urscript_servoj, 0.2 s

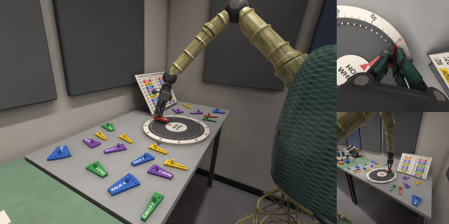R joints 138 18 8 104 -21 -24 -22, 789 -249 60, 22 15 -96, 54 -84 -1, 11. Torso joints 560. Camera 353 644 417, 36 -87 -33, -92 -40 5
servoj([2.4076, 0.3094, 0.1461, 1.8196, -0.3664, -0.4157, -0.3802])
rq_move(231)
set_torso([0.560])

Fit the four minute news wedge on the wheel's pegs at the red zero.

servoj([2.4019, 0.3111, 0.1459, 1.8186, -0.3693, -0.4113, -0.3842])
rq_move(255)
